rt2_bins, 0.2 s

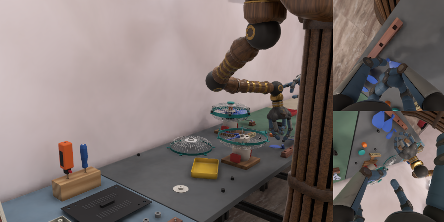R 547 -505 280, -2 84 -54, 0 54 84, 24, tips 0 -22 179, 146 0 157, 0 22 179, -146 0 158. L 393 -261 71, -20 -6 -98, -25 97 -1, 0, tips 0 -20 148, 20 0 179, 0 22 113, -20 0 179. Base. Camera -850 1142 653, 86 -45 -24, -47 -88 0

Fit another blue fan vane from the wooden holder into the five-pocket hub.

0 128 128 128 128 128 128 223 128 128 128 128 128 128 128 128 128 128 128 128 125 128 121 128 128 128 255 128 128 128 128 128 128 128 128 128 128 128 128 128 128 128
